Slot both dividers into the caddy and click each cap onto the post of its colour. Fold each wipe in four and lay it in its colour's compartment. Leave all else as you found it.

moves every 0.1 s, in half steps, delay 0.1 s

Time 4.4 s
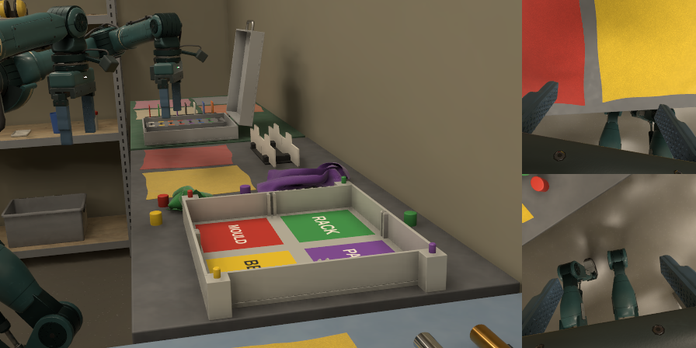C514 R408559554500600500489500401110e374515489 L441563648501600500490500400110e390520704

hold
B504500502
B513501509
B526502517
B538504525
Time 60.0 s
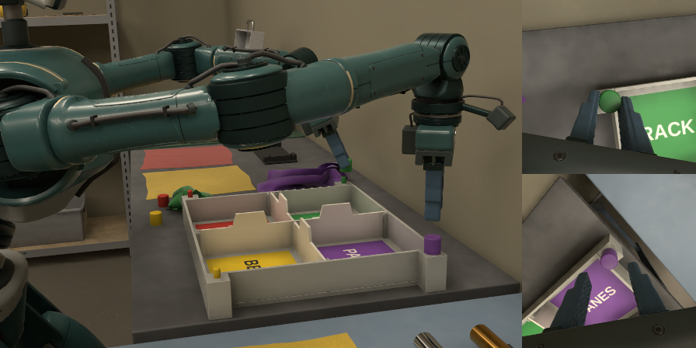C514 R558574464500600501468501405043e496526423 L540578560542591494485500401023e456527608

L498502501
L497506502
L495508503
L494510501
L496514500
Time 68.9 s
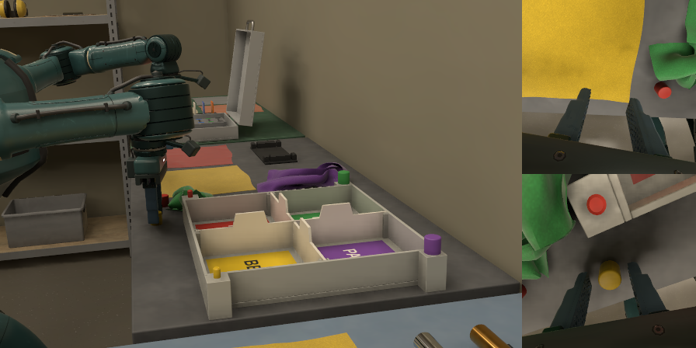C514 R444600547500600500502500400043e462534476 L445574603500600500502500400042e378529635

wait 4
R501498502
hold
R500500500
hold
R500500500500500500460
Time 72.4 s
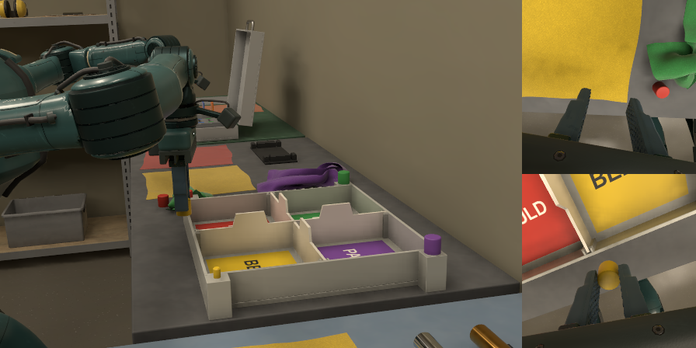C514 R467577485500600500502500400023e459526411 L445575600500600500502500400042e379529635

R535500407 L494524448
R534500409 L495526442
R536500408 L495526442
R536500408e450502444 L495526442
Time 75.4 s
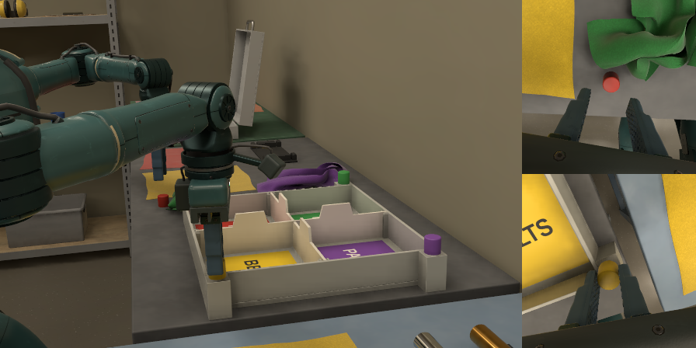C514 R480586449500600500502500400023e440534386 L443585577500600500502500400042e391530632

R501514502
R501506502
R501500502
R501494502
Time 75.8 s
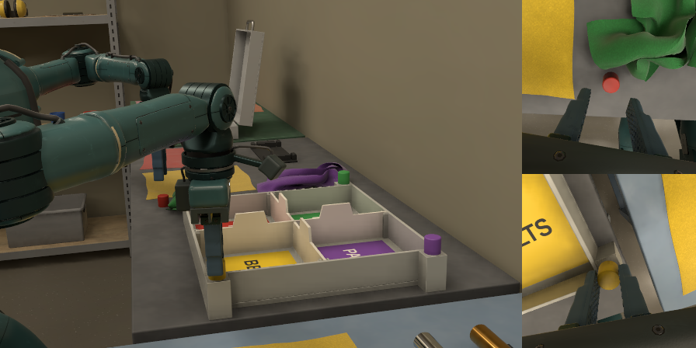C514 R480586449500600500502500400023e440534386 L443585577500600500502500400042e391530632

hold
hold
R501496502500500500519
R501498502
hold
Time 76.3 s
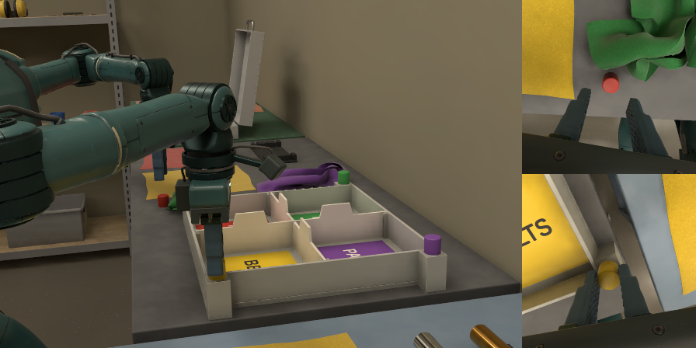C514 R481586449500600500502500400032e440533387 L443585578500600500502500400042e391530632

hold
R500502500
hold
hold
R500492500 L500510500500500500497
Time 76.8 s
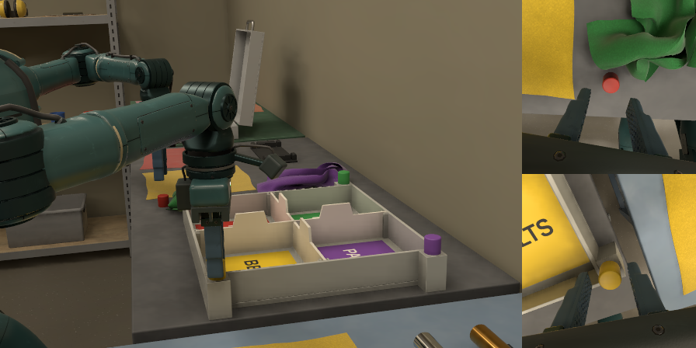C514 R481586449500600500502500400042e440534387 L443585578500600500502500400042e391530632

R500482500 L500520500e502498499
R500472500 L501530497500500500497
R497464499 L501536497
R500462500 L499542498
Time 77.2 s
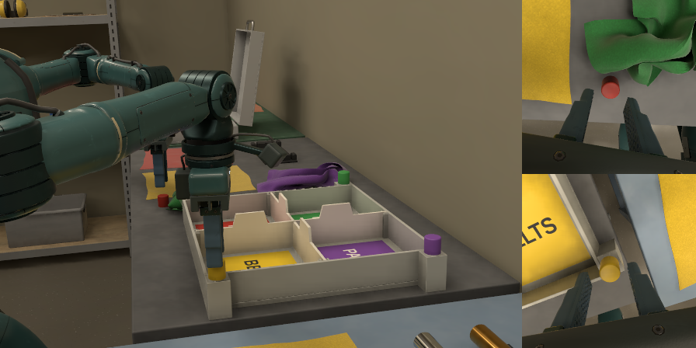C514 R480580449500600500502500400042e440532387 L443591577500600500502500400036e392531632

R500462500 L500540500
R500468500 L500534500
R500478500 L500524500
R500488500 L500512500
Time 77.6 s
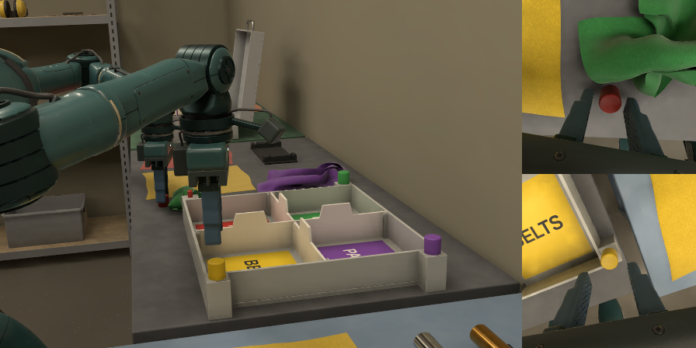C514 R481573449500600500502500400042e441530387 L443599577500600500502500400036e392533632

hold
L500500500
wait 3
L500500500500500500464
hold
hold
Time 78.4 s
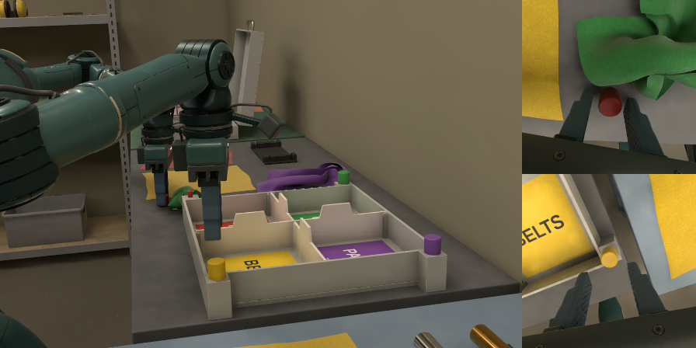C514 R481573449500600500502500400042e441530387 L443599577500600500502500400031e393534632

hold
hold
hold
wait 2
L500480500
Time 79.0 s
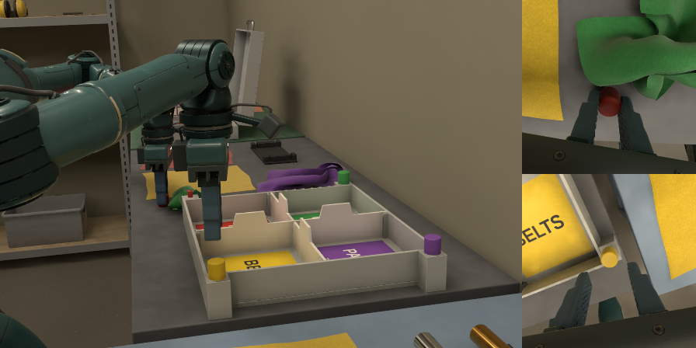C514 R481573449500600500502500400042e441530387 L443599577500600500502500400022e393534632

L500458500
L502436499
L503420498
L505422490
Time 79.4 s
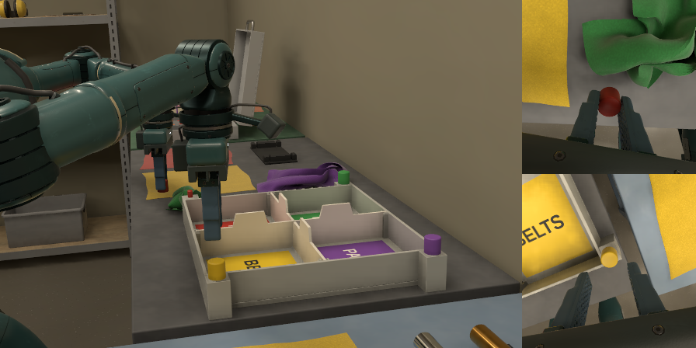C514 R481573449500600500502500400042e441530387 L444586577500600500502500400022e392530632

L513434478e523468488
L525456459e548468476
L533474443e563474469
L540490431e576480456
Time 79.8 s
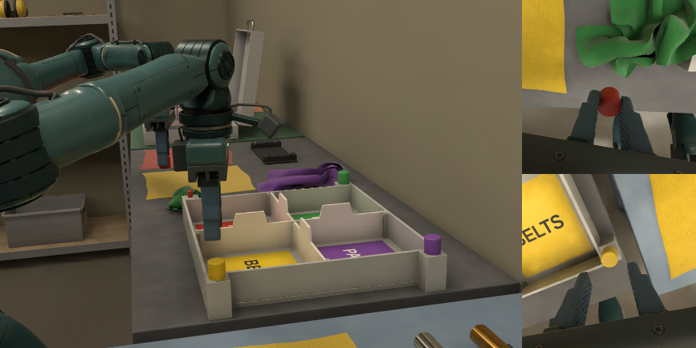C514 R481573449500600500502500400042e441530387 L448576569500600500502500400022e401524627

L546498425
L547502423
L543500425
L535500439
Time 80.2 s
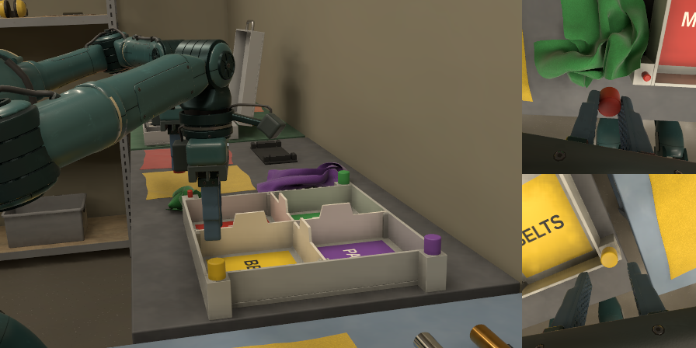C514 R481573449500600500502500400042e441530387 L458575552499600500502500400022e418521616

L526500454
L513500476
L503500493502500499500
hold
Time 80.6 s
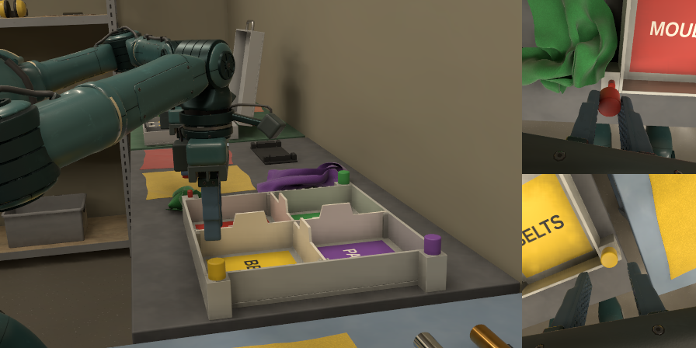C514 R481573449500600500502500400042e441530387 L461575546500600500502500400022e423521611

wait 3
L501500502
hold
L501500502
hold
hold
L501508497
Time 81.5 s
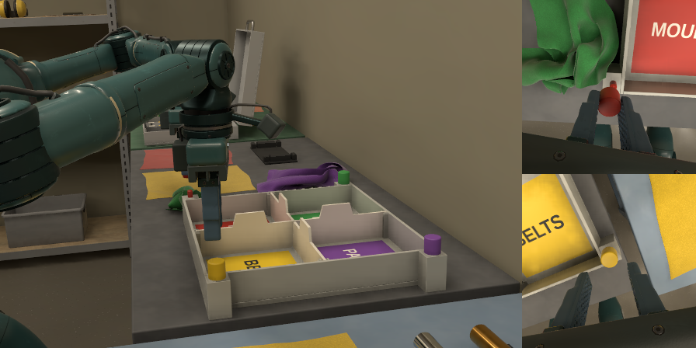C514 R481573449500600500502500400042e441530387 L461575546500600500502500400022e423521611

L501518495
L501522495
L501522495
L500520496
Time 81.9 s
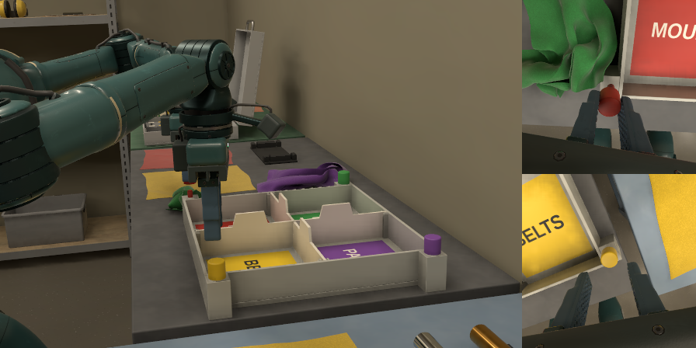C514 R481573449500600500502500400042e441530387 L462580545500600500502500400022e424523610

L501516497e502502499
L500514500
L500514500
L500514500
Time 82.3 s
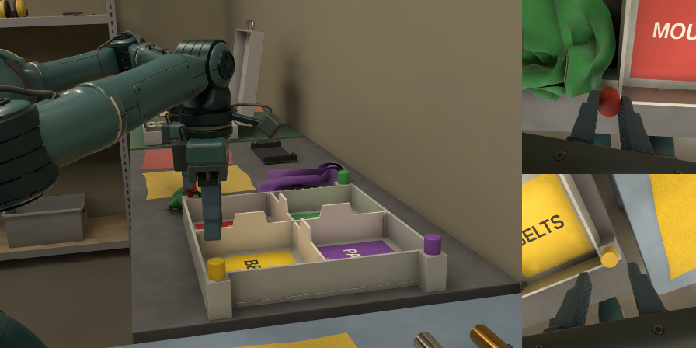C514 R481573449500600500502500400042e441530387 L462582545500600500502500400022e424523610

L500520500
L500526500
L500528500
L500510500
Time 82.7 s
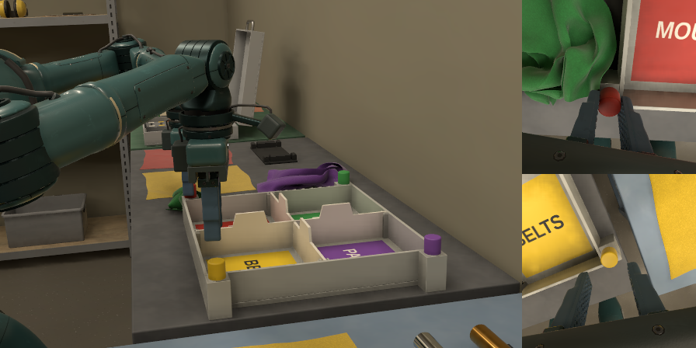C514 R481573449500600500502500400042e441530387 L462585545500600500502500400022e425525610

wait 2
L500512500
L500516500
L500520500
L500522500
L500524500
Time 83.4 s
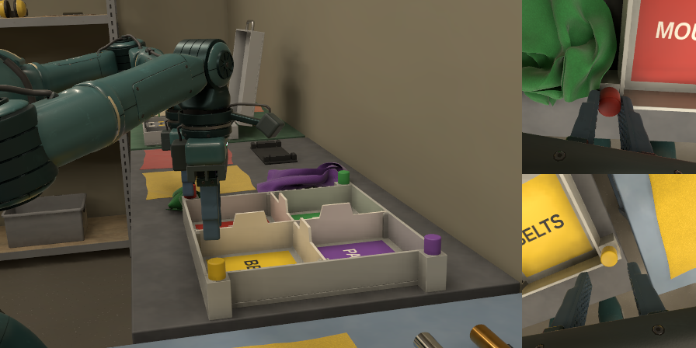C514 R480573449500600500502500400042e441530387 L462585545501600500502500400022e424525610

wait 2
L500516500
L500510500
L500502500
L500496500
L500494500
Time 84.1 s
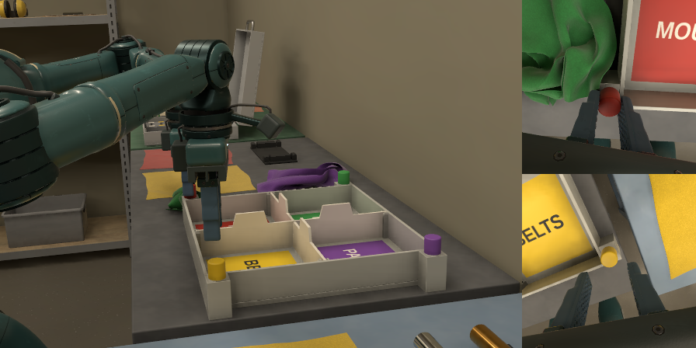C514 R481573449500600500502500400042e441530387 L462585545500600500502500400022e424525610

hold
hold
L502498499500500500518
L502500499
hold
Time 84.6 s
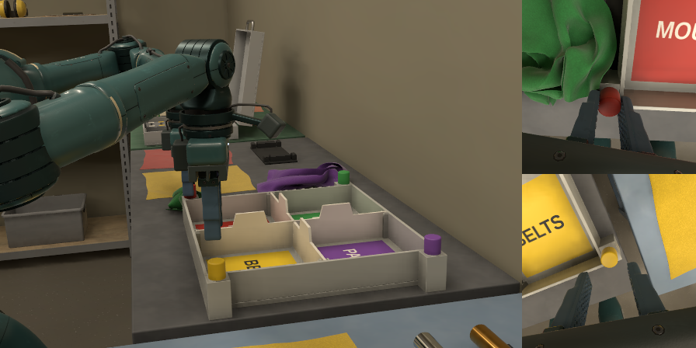C514 R481573449500600500502500400042e441530387 L462585545500600500502500400030e424525610

hold
L498502501
hold
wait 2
R501498502 L500480500
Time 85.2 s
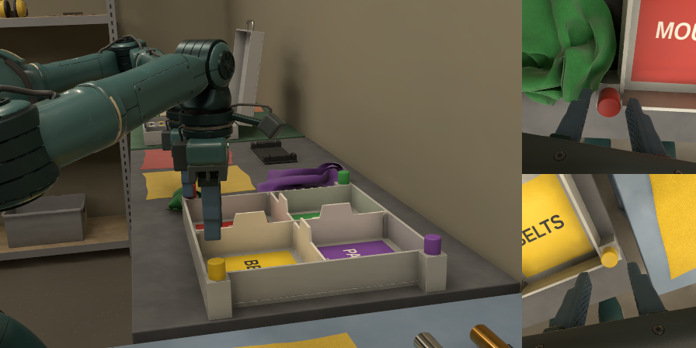C514 R481573449500600500502500400042e441530387 L462585545500600500502500400040e424525610

R502496503 L500460500
R502494503 L502450499500506500500e495470499
R503492505 L502450499500514500500
R503490505 L504466500500524500500
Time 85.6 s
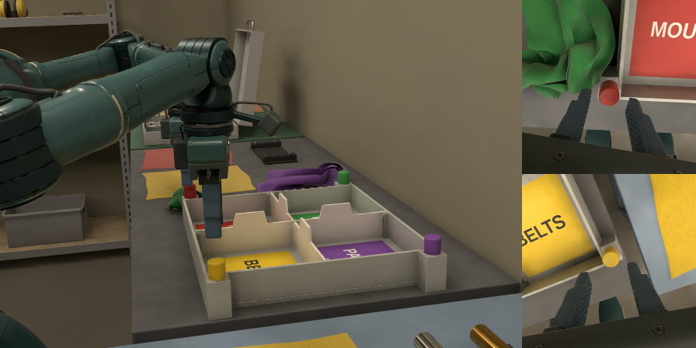C514 R481572450500600500502500400042e442529388 L462577545500600500499500400040e424520610

R503490505e502486503 L507488500500532500500
R503490505e502488503 L508500502500536500500
R503490505 L505500501500538500500
R503492505 L505500501498538501500
